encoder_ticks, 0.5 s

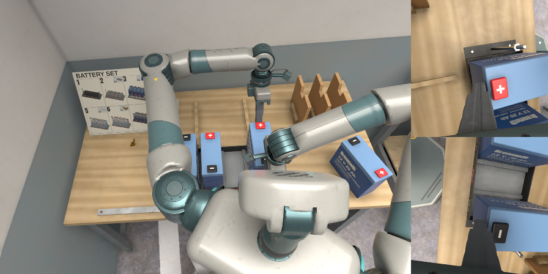R joints 112 0 -102 132 -94 68 14, 360 94 204, 18 12 -98, 85 48 22, 0. L joints 93 44 -89 108 106 -91 4, 538 196 211, -19 -13 -97, -85 -48 23, 0. Torso joints 678. Base. Camera -93 35 1072, 46 30 -84, 47 -88 -6
3328,2042,885,3549,974,2824,2203,0,3104,2549,1040,3272,3254,1018,2090,0,678,0,0,2048

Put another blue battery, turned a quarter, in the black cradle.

3342,2034,885,3544,938,2836,2219,0,3088,2556,1052,3263,3307,1021,2077,0,680,0,0,2048
